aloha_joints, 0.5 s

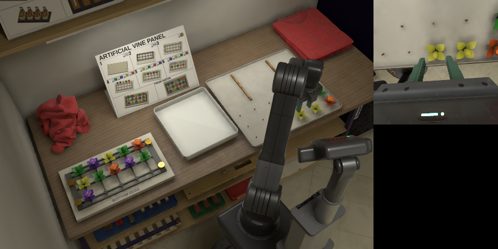R joints 52 38 80 0 61 -46, 326 -451 79, 0 1 -100, -11 -99 -1, 44. Torso joints 411. Base. Camera -438 561 1520, 53 -30 -79, -55 -84 -5
[0.915, 0.668, 1.403, 0.005, 1.072, -0.810, 0.40, 0.411, 0.000, 0.000, 0.000]

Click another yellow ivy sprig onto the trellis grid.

[0.910, 0.715, 1.434, -0.002, 0.990, -0.792, 0.40, 0.411, 0.000, 0.000, 0.000]
